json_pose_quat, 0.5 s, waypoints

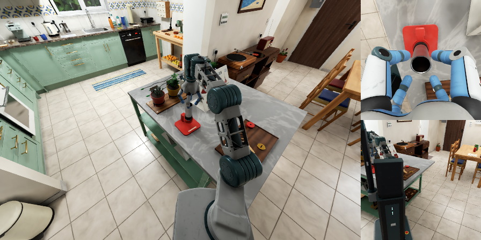R 651 172 246, 0 0 -100, -10 -100 0, 66, tips 0 -43 157, 42 0 158, 0 43 157, -43 0 157. Base. Camera 19 171 754, 67 7 -74, 10 -100 0
{"arm": {"position": [0.651, 0.172, 0.246], "rotation": [0.001, 0.999, -0.048, -0.001], "gripper": 0.066, "thumb": [0.000, -0.043, 0.157], "index": [0.042, 0.000, 0.158], "middle": [0.000, 0.043, 0.157], "ring": [-0.043, 0.000, 0.157]}, "base": [0.000, 0.000, 0.000]}

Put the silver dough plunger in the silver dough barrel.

{"arm": {"position": [0.638, 0.154, 0.254], "rotation": [0.001, 0.999, -0.043, -0.001], "gripper": 0.042, "thumb": [0.000, -0.030, 0.157], "index": [0.029, 0.000, 0.158], "middle": [0.000, 0.030, 0.157], "ring": [-0.030, 0.000, 0.157]}}
